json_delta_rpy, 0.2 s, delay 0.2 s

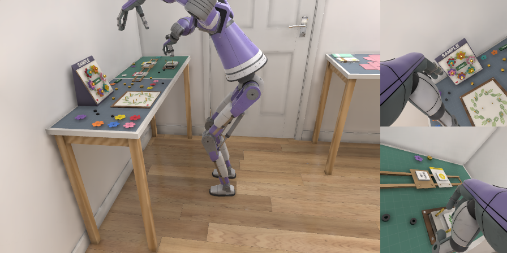R 405 -272 894, 3 -2 -100, 72 -69 4, 28, tips 16 17 106, 16 77 108, 7 44 74, -10 40 66. L 399 325 1180, 0 0 -100, -100 0 0, 96, tips 15 12 123, 21 -106 124, 4 -106 125, -13 -107 122. Base. Camera -70 1551 1346, 17 -86 -48, -99 -16 -5

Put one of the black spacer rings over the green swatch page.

{"right": {"position": {"x": 9.8, "y": 2.7, "z": -18.8}, "rotation": {"roll": -0.1, "pitch": -0.2, "yaw": 8.6}}}
